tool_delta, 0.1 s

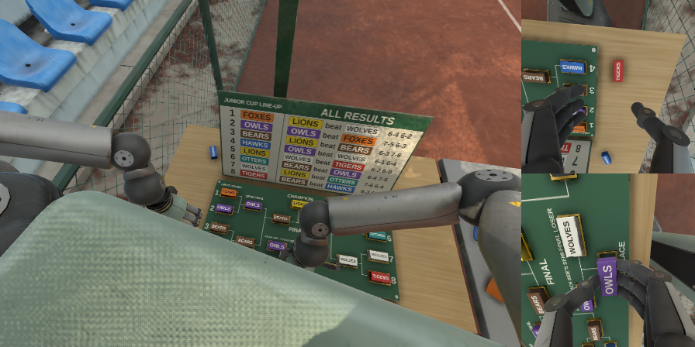R 108 737 97, -1 100 -1, -18 -1 -98, 20, tips 0 -19 144, 23 19 146, 0 19 146, -23 19 146. L -240 652 207, 0 100 0, -98 0 17, 70, tips 0 44 145, 23 -43 146, 0 -43 147, -23 -42 146. Base. Head 20 60. Camera 797, 0 87 49, 100 0 0

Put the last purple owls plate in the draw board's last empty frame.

R500501508500500499485t500526486i500485494m500486495r500485495 L500500500500500500501t500500500i500500500m500501500r500500500 B500500500 E499500
